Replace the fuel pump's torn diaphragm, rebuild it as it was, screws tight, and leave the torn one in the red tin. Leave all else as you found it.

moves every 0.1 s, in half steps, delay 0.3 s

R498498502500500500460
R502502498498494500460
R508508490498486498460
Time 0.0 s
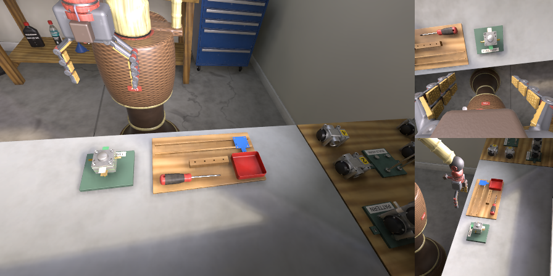C551 R443584358500600500401500488132e432449440

R524522475496470499500
R539536460491452498460
R555552445489432496460
R567562435486418492460
R572568428486410490460
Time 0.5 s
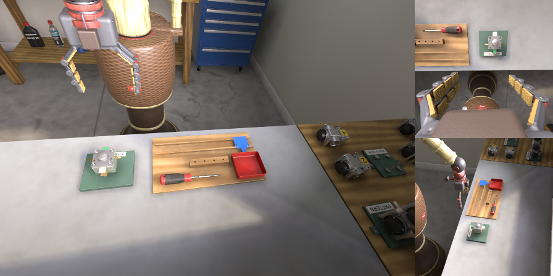C551 R447587355500600499404500473118e433451437

R574568425488406488460
R574570425489406486468
R574570427491408483500
R573570430493412483500
R570568436495418485500
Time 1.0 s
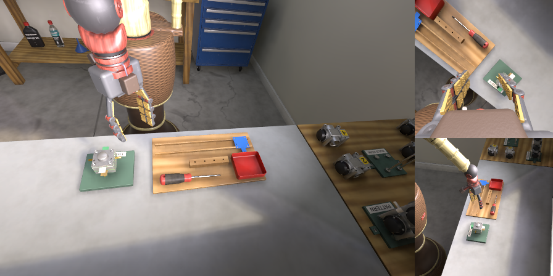C551 R465604337511599494448500415072e440461418

R556566453498436488500
R542562472498460490500
R524550489499480494500
R512536500
R503520504
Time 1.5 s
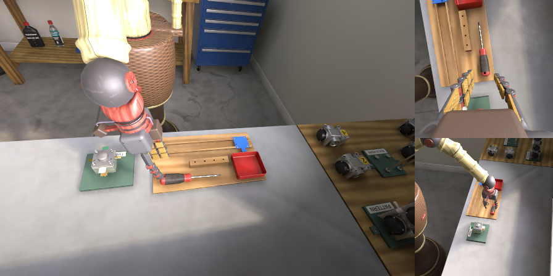C551 R482623321524597504513501401054e446482395

hold
hold
hold
hold
hold
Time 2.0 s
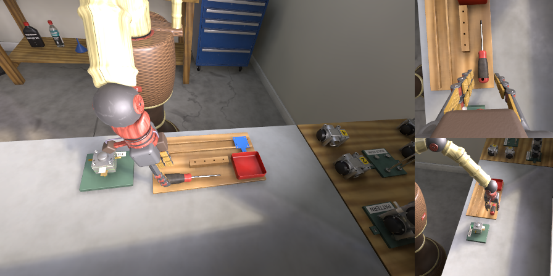C551 R484631321525597505519500402054e448489390

hold
R498492502
hold
R496494503
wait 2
R509502504
R520510509500498500500
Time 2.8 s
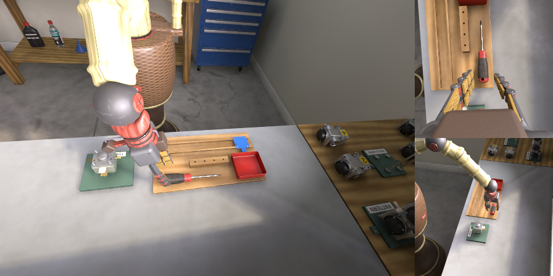C551 R484630321525597505518500402054e448489390

R524530510
R522546508
R513546506
R507530505498500498466
R502510502
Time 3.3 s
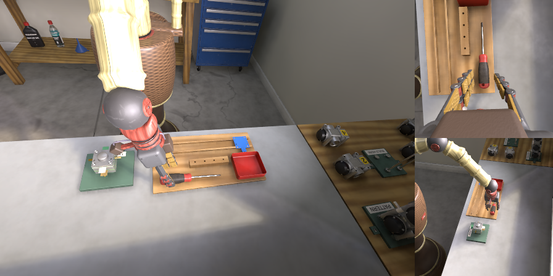C551 R488634322525597505519501402054e450491390

hold
R498494502500500500500
hold
hold
hold
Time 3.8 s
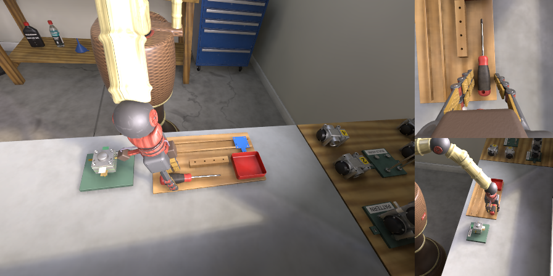C551 R490640322526597505519500402053e452495388

hold
hold
hold
R498494502
R498484500500498500500
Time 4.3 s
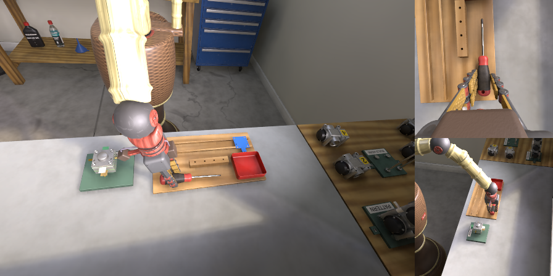C551 R490640322525597505519500402033e452495387

R497466496499496504500
R495434495497492517500
R491408496494488532500
R490396502489488549500
R494400509483488562500
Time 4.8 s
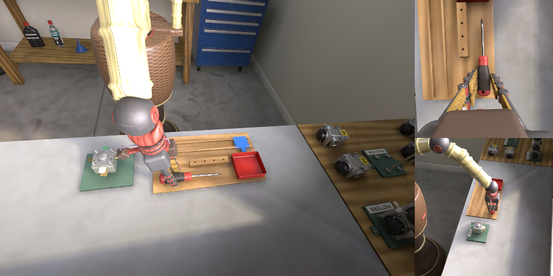C551 R490637322523597505521500402033e452494388

R503408514480488569500
R509416517478490569500
R516428523476490569500
R523436528474490568500
R531446537474490568500
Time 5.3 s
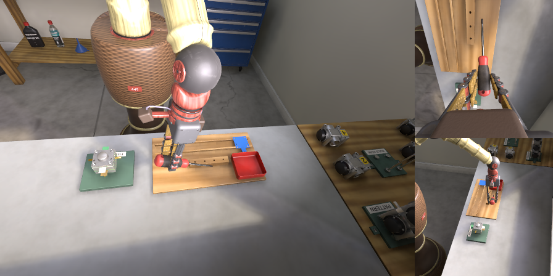C551 R489615323483598494531500405032e464481401

R534458543474490568500
R537470548471490566500
R538480550471490564500
R532490543475492551500
R522496533481494538500
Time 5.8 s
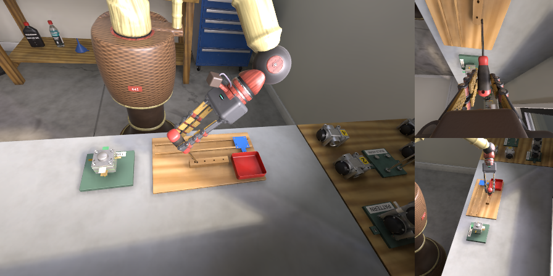C551 R496601330433569472539500408032e486486410

R508498519489496520500
hold
hold
hold
R500506500
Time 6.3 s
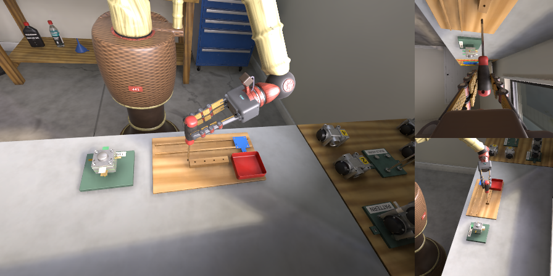C551 R503599339416531457546500411032e502501415

R500514500502500500500
R498524500
R498526500
R496524503
R498518502
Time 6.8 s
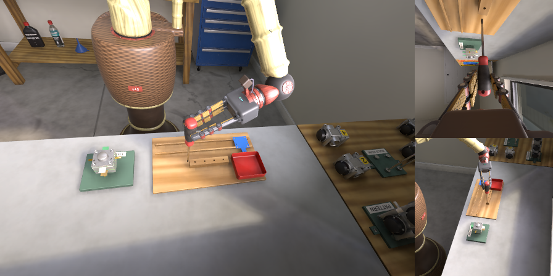C551 R503601339416532457545501411032e503503414

R498514502
R498510502500500500505
hold
R496506503502500498500
R496504501504500489500
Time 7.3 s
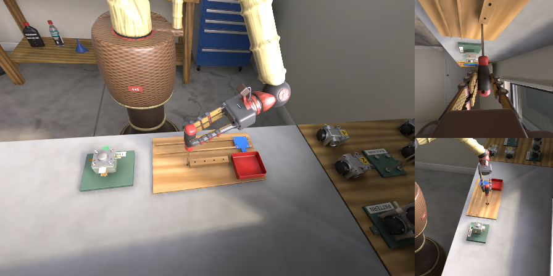C551 R503606339415532457545501411032e504507413

R496504501511500480500
R494502503519500462500
R492502503527500448500
R492502503535500435500
R492500503539500426500
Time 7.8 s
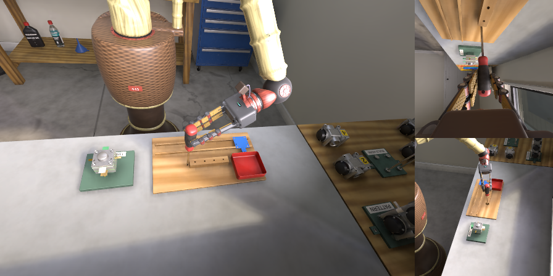C551 R504606339418540458545500411033e503504413

R492500503542502421500
R492500501540502421500
R494500499536500428500
R494500499530500440500
R496500501522500455500
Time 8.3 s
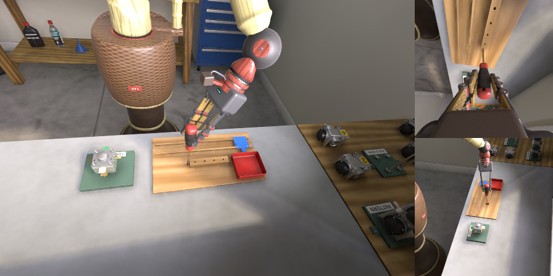C551 R502606339459589480545500411032e481479415

R496502503515500469490
hold
R497504505503500493500
hold
hold
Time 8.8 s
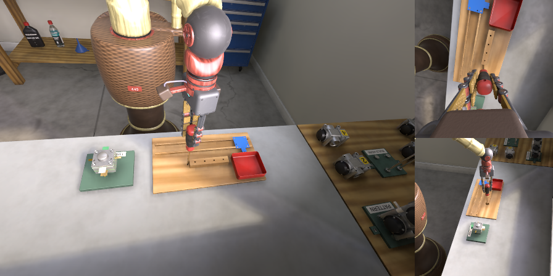C551 R502606338499600499545500411031e463471411

hold
hold
hold
R497490505
R497472505
